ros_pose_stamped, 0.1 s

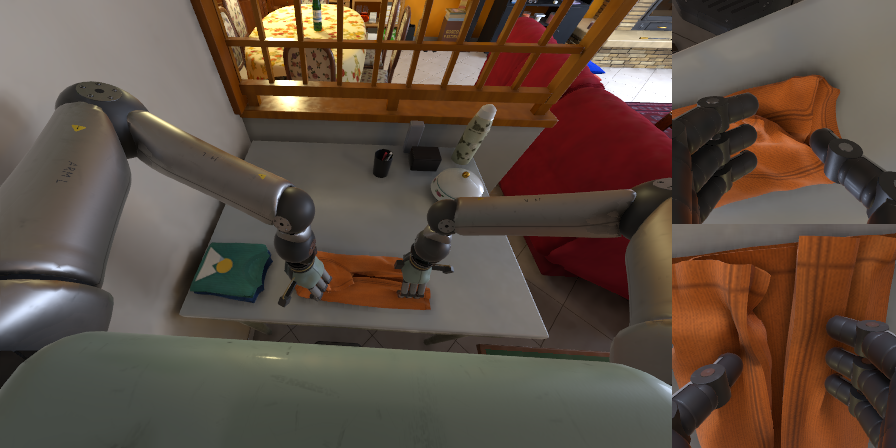R 383 -203 34, 0 0 -100, -100 0 0, 57, tips 0 -38 145, 23 37 147, 0 37 147, -23 36 147. L 329 90 120, 0 0 -100, 42 91 0, 36, tips 0 27 145, 23 -26 146, 0 -27 147, -23 -26 147. Base. Head 3 56. Camera 126 3 721, 56 3 -83, 5 -100 0
right_pose: {position: {x: 0.3832, y: -0.2033, z: 0.0343}, orientation: {x: 0.706, y: -0.708, z: 0.000, w: 0.001}}
right_gripper: {position: 0.0569}
right_thumb: {thumb_x: 0.0000, thumb_y: -0.0380, thumb_z: 0.1449}
right_index: {index_x: 0.0230, index_y: 0.0366, index_z: 0.1466}
right_middle: {middle_x: 0.0000, middle_y: 0.0365, middle_z: 0.1467}
right_ring: {ring_x: -0.0230, ring_y: 0.0364, ring_z: 0.1467}
left_pose: {position: {x: 0.3285, y: 0.0904, z: 0.1200}, orientation: {x: 0.213, y: 0.977, z: -0.001, w: 0.002}}
left_gripper: {position: 0.0361}
left_thumb: {thumb_x: 0.0000, thumb_y: 0.0272, thumb_z: 0.1446}
left_index: {index_x: 0.0230, index_y: -0.0260, index_z: 0.1465}
left_middle: {middle_x: 0.0000, middle_y: -0.0266, middle_z: 0.1465}
left_ring: {ring_x: -0.0230, ring_y: -0.0260, ring_z: 0.1466}
base: {forward: 0.0000, left: 0.0000, turn_left: 0.000}
head: {pan: 0.054, tilt: 0.977}

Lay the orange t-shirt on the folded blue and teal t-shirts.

right_pose: {position: {x: 0.3823, y: -0.2038, z: 0.0344}, orientation: {x: 0.706, y: -0.708, z: 0.000, w: 0.002}}
right_gripper: {position: 0.0476}
right_thumb: {thumb_x: 0.0000, thumb_y: -0.0326, thumb_z: 0.1443}
right_index: {index_x: 0.0230, index_y: 0.0342, index_z: 0.1465}
right_middle: {middle_x: 0.0000, middle_y: 0.0340, middle_z: 0.1466}
right_ring: {ring_x: -0.0230, ring_y: 0.0340, ring_z: 0.1467}
left_pose: {position: {x: 0.3286, y: 0.0903, z: 0.1200}, orientation: {x: 0.213, y: 0.977, z: -0.001, w: 0.001}}
left_thumb: {thumb_x: 0.0000, thumb_y: 0.0282, thumb_z: 0.1444}
left_index: {index_x: 0.0230, index_y: -0.0258, index_z: 0.1465}
left_middle: {middle_x: 0.0000, middle_y: -0.0266, middle_z: 0.1463}
left_ring: {ring_x: -0.0230, ring_y: -0.0258, ring_z: 0.1466}
